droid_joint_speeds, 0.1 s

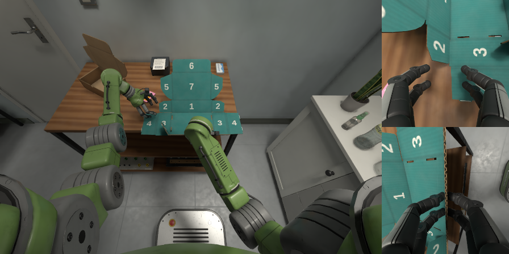R joints -31 -26 59 83 22 -111 -117, 489 -23 840, 47 0 -88, -88 -1 -47, 0, tips 18 -5 146, 18 7 146, -18 7 145, -18 -5 146. L joints 14 37 25 32 71 -118 27, 663 213 832, 10 -50 -86, -99 -1 -11, 60, tips 18 38 147, 18 -38 147, -18 -38 147, -18 44 146. Torso joints 650. Base. Head 0 56. Camera 101 1 1484, 56 0 -83, 0 -100 0

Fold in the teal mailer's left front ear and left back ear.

[0.00, -0.02, 0.01, 0.02, 0.00, 0.00, 0.00, 1.00, 0.000, 0.000, 0.000, 0.000, 0.000, 0.000, 0.000, 0.000, 0.000, 0.000, 0.000, 0.000, -0.20, -0.41, 0.38, 0.22, 0.04, -0.08, 0.31, 0.53, 0.000, 0.000, 0.000, 0.000, 0.000, 0.000, 0.000, 0.000, 0.000, 0.000, 0.000, 0.000, 0.000, 0.000, 0.000, 0.00, 0.00, 0.00]
